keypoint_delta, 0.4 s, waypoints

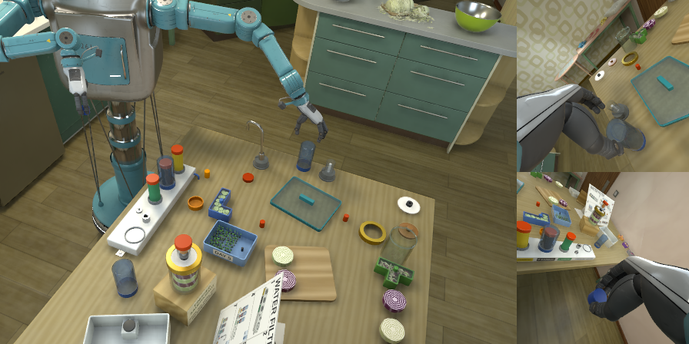R -511 866 1160, 0 100 0, 27 0 -96, 22, tips 14 25 124, 21 63 125, 4 62 125. L 283 972 1235, 0 100 0, -93 0 36, 72, tips 15 -3 124, 21 -91 125, 4 -90 126. Base. Camera 1146, 6 69 72, 100 -9 0

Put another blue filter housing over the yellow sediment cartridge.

R500500500505500485497500514t501515496i500489496m501496499 L508507505495500498506500500t500500500i500500500m500500500 B500500500
